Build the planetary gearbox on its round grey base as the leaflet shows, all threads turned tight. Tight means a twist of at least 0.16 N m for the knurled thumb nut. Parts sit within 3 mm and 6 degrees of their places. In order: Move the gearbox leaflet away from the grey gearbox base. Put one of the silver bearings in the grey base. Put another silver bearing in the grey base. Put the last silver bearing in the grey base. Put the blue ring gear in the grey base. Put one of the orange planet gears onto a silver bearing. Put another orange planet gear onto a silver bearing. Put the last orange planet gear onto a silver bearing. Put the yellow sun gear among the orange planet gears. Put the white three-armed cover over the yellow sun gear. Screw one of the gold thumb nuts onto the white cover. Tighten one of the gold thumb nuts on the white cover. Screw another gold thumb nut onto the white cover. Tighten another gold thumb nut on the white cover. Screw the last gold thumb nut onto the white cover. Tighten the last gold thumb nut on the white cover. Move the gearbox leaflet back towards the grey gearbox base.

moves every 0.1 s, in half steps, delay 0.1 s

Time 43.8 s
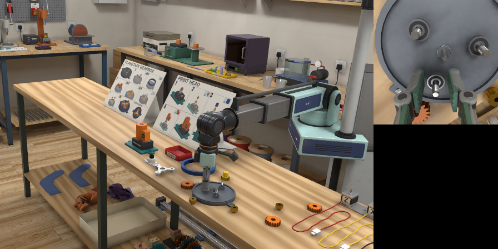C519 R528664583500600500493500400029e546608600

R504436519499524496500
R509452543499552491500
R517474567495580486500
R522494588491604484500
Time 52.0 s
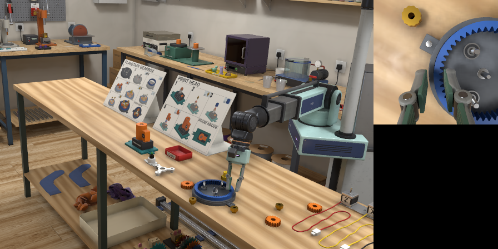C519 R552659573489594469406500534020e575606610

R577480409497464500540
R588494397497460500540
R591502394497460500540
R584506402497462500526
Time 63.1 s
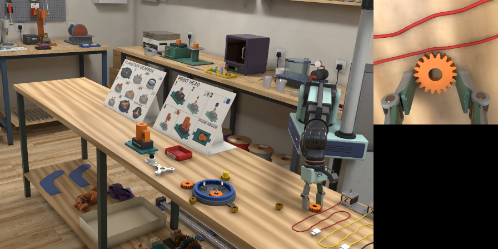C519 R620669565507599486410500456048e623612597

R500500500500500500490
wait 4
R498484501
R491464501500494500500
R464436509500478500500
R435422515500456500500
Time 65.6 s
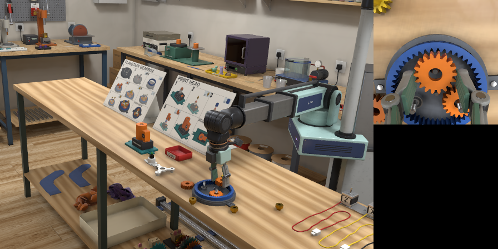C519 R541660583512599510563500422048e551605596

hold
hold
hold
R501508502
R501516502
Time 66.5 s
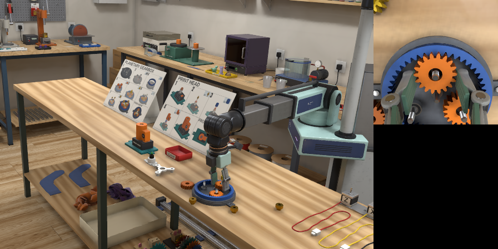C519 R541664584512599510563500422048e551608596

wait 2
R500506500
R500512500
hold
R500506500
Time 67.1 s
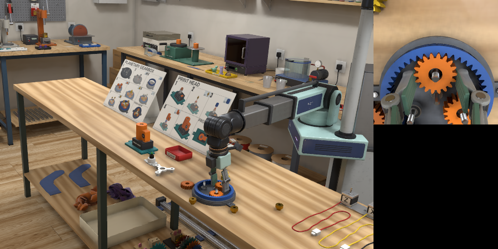C519 R541665584512599510563500422048e551609596

hold
hold
R500502500500500500510
R500502500500500500505
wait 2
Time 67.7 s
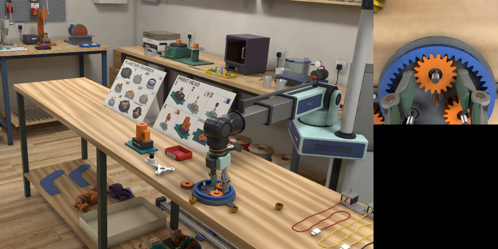C519 R541666584512599510563500422048e551610596

hold
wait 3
R500482500
R500464500
R494444502500504500500
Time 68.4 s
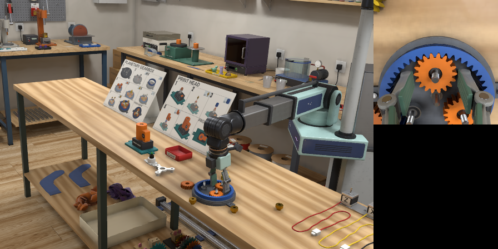C519 R541664584512599510563500422053e551609596

R484436505500510500500
R461452511500524500500
R441474518500538500509
R423492524500550500500
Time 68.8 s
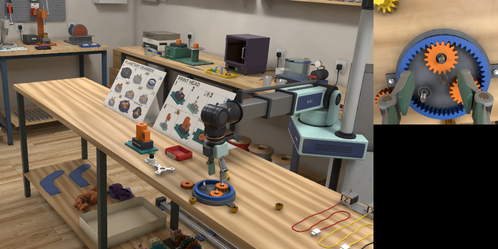C519 R535655585513599508553500415053e545600598

R411500527500556500500
R407500528500558500500
R408502527500558500500
R416506524500554500500
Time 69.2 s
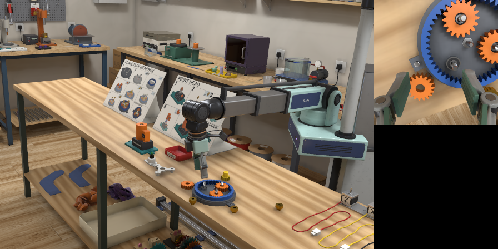C519 R521654589515599504524500403062e534600603

R430516519500544500500
R452532512500530500500
R474544509500516500500
R491534504
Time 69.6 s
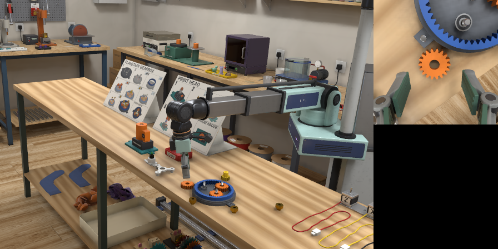C519 R510658593516599500499500400062e521602607

hold
R500506500
hold
hold
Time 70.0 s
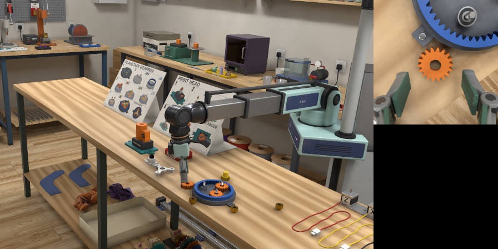C519 R509662593516599500498500400062e520606608

R500510500500502500500
R500520500
R502532499
R502534499
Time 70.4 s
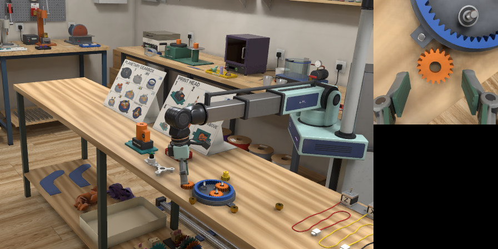C519 R509664593516599500497500400062e520607608

R502530499
R500522500
R500512500
hold
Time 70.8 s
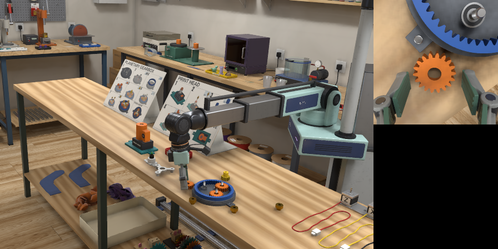C519 R509669593516599500497500400062e520612608

hold
R500500500500500500460
R500500500500500500460
R500500500500500500460
hold
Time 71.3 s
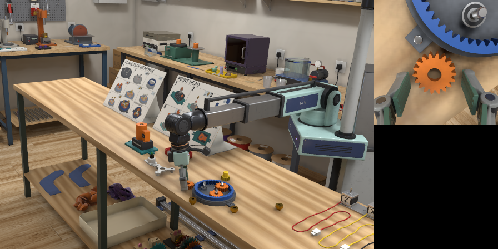C519 R509669593516599500497500400049e520613608

R500500500500500500460
R500502500498500501490
R500500500498500501490
R500500500500500500490
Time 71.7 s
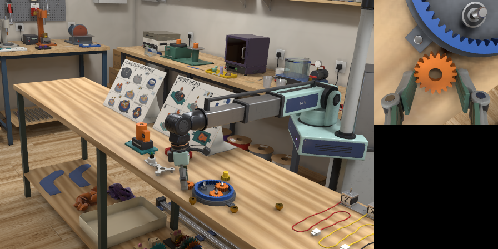C519 R509669593516599500497500400048e520613608

hold
hold
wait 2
R500484500500498500500
R502464499500492500500
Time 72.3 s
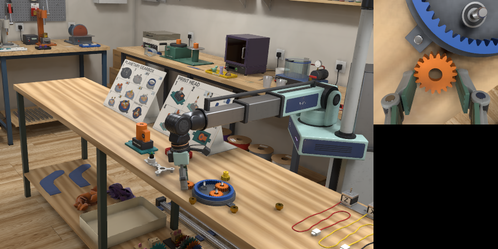C519 R509669593516599500497500400048e520613608

R508436497500470500500
R514422492500442500500
R523434488500410500500
R528458484500386500500
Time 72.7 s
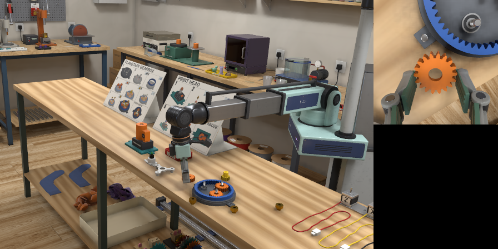C519 R510660592516599502513500401048e521604607

R533482484500372500500
R534494483500368500500
R534500483500366500500
R531500482500366500500
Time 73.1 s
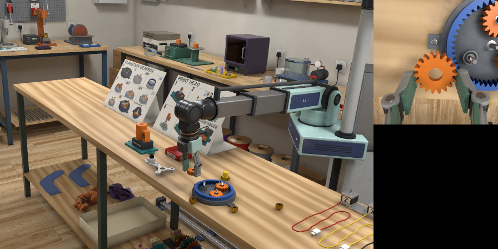C519 R516654589510599512576500435048e529600599

R531500482501366502500
R533500481501366502500
R533500481500366500500
R533500481500366500500
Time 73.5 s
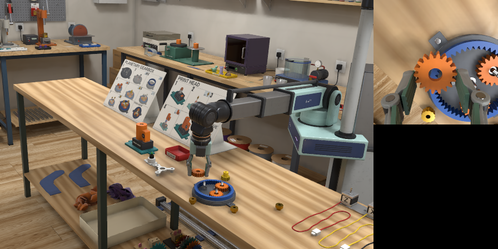C519 R522654586498599515599500512048e541600595

R531502482500372500500
R530508483500380500500
R524520485500406500500
R516532491500436500500
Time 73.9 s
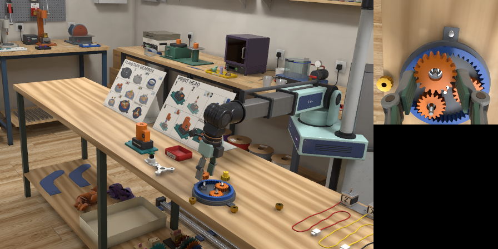C519 R527655583488599510562500579048e551600596

R506534495500466500500
R503526498
R500516500
hold
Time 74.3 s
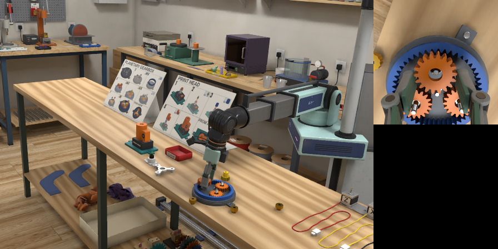C519 R529660582485599506536500593048e554605597

R500502500
hold
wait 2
R500508500
R501516502
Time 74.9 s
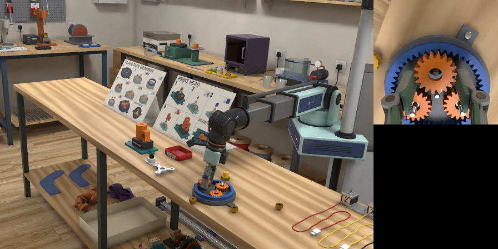C519 R529661582485599506536500593048e554606597

R500518503
R498514501
R500508500
hold
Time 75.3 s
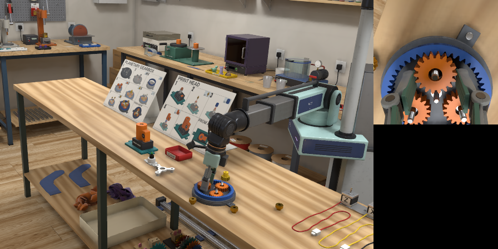C519 R529664582485599506536500593048e554608597

hold
R500502497
hold
hold
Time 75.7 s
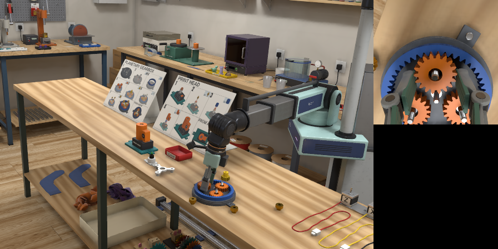C519 R529664582485599506536500593048e555608597

R502502499
R501500502
hold
R500500503
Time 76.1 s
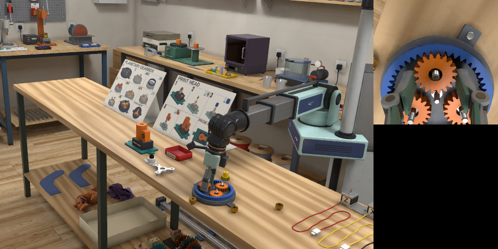C519 R530664582485599506536500593048e555608597

hold
R498500501
R497500500
R498500497
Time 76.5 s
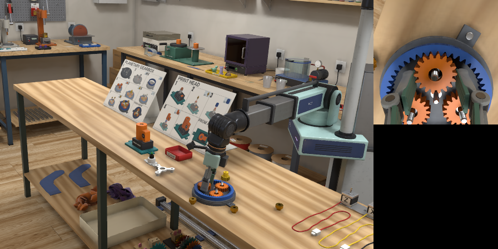C519 R529664582485599506536500593048e555608597

hold
R502500499
hold
hold
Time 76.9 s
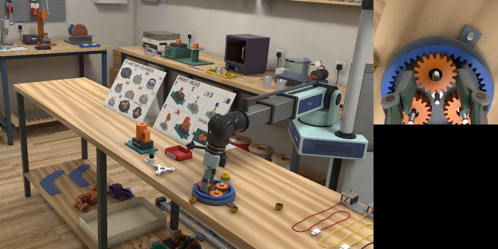C519 R529664582485599506536500593048e554608597

hold
hold
R500508500
R500514500
hold
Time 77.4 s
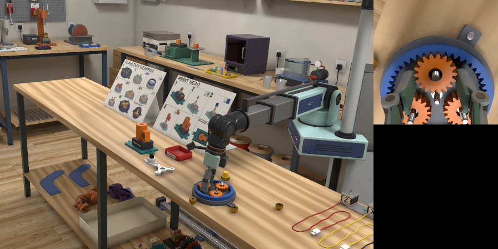C519 R529665582485599506536500593048e554608597

hold
hold
R500502500500500500510
R500502500500500500505
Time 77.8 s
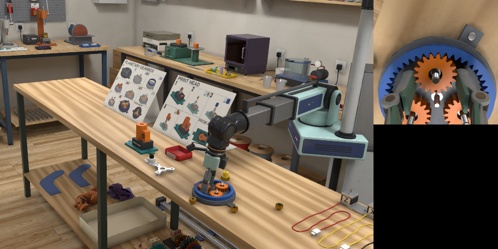C519 R529666582485599506536500593048e554610597

hold
hold
hold
hold
R501480502
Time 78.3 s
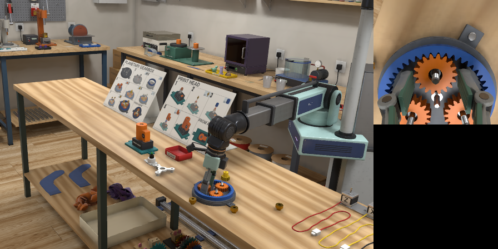C519 R529666582485599506536500593053e554610597

R502460506500496500500
R512440521501486502500
R527434540502472506500
R543450565503456510500
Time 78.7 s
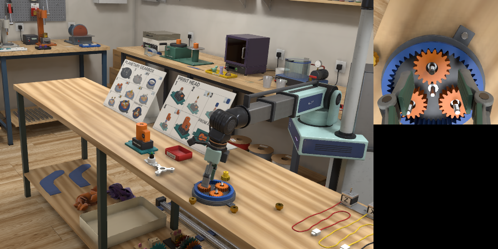C519 R531657585484599505529500596053e557602601

R556472583502442513481
R562492596501434514500
R563500597501430514500
R561500591499434516500
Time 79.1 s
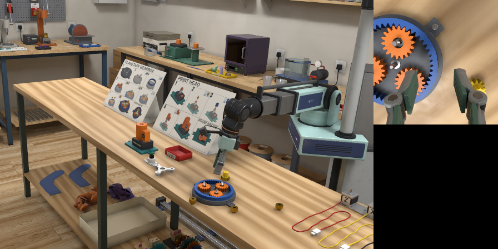C519 R540654598476597499497500600034e569600614

R556502580498442514500
R541510559497458510500
R524518537499472506500
R510518517
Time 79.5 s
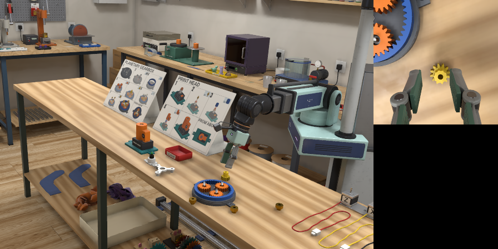C519 R549655612471595489465500594034e583602635

hold
hold
hold
R500512500
R500526500
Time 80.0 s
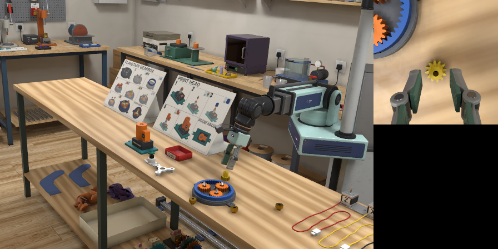C519 R550657613470595488461500592034e584604638

R500536500
R500536500
R503530500
R502522499
